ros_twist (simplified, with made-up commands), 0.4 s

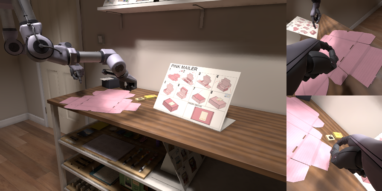R 500 -314 911, 9 5 -99, 86 50 10, 0, tips 35 81 94, 27 115 119, 5 40 67, -11 37 64, -26 35 63. L 373 137 914, 3 -10 -99, -27 96 -10, 0, tips 33 -78 95, 26 -110 121, 5 -40 64, -11 -38 59, -27 -37 54. Base. Camera -41 -1192 1217, 57 77 -29, 80 -59 2

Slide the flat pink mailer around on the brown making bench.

right_twist: {linear: {x: 0.000, y: 0.000, z: -0.015}, angular: {x: 0.00, y: 0.00, z: 0.00}}
right_gripper: {position: 0.000}
right_thumb: {thumb_x: -0.004, thumb_y: -0.002, thumb_z: 0.001}
right_index: {index_x: -0.001, index_y: -0.004, index_z: 0.001}
right_middle: {middle_x: 0.000, middle_y: 0.003, middle_z: -0.003}
right_ring: {ring_x: 0.000, ring_y: 0.000, ring_z: 0.000}
right_little: {little_x: 0.000, little_y: 0.000, little_z: 0.000}
left_twist: {linear: {x: 0.001, y: 0.000, z: -0.015}, angular: {x: 0.00, y: 0.00, z: 0.00}}
left_gripper: {position: 0.000}
left_thumb: {thumb_x: 0.000, thumb_y: 0.000, thumb_z: 0.000}
left_index: {index_x: 0.000, index_y: 0.000, index_z: 0.000}
left_middle: {middle_x: 0.000, middle_y: 0.000, middle_z: 0.000}
left_ring: {ring_x: 0.000, ring_y: 0.000, ring_z: 0.000}
left_little: {little_x: 0.000, little_y: 0.000, little_z: 0.000}
cmd_vel: {linear: {x: 0.000, y: 0.000}, angular: {z: 0.000}}
